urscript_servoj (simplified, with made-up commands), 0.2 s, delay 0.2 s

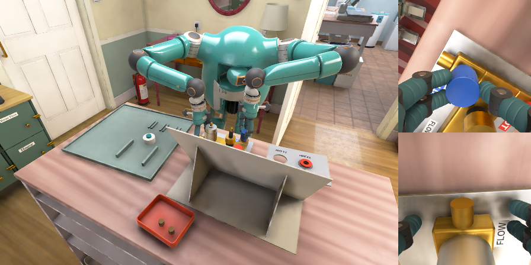R joints 94 54 -78 108 89 -73 -95, 448 -76 874, 1 16 -99, -98 18 2, 87, tips 0 -53 146, 12 51 147, -12 51 147. L joints 111 56 -88 112 -82 77 96, 430 97 927, 0 0 -100, 95 31 0, 24, tips 0 21 145, 12 -20 146, -12 -21 146. Torso joints 446. Base. Camera 1174 78 1460, -78 -19 -60, -24 97 1
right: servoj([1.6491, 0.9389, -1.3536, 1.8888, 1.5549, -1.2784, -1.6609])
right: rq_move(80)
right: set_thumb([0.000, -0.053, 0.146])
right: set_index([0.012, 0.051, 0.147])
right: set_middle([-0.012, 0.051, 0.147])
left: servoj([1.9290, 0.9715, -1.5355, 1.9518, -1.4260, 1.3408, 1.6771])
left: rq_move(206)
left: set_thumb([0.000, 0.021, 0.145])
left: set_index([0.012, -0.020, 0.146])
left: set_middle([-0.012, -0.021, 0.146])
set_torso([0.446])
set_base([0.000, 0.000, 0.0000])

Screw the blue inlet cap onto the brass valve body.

right: servoj([1.6364, 0.9387, -1.3635, 1.8964, 1.5289, -1.2613, -1.6522])
right: rq_move(110)
right: set_thumb([0.000, -0.050, 0.146])
right: set_index([0.012, 0.043, 0.147])
right: set_middle([-0.012, 0.052, 0.147])
left: servoj([1.9618, 0.9351, -1.5523, 2.0298, -1.5266, 1.3357, 1.8175])
left: rq_move(197)
left: set_thumb([0.000, 0.023, 0.145])
left: set_index([0.012, -0.023, 0.146])
left: set_middle([-0.012, -0.023, 0.146])
set_torso([0.445])
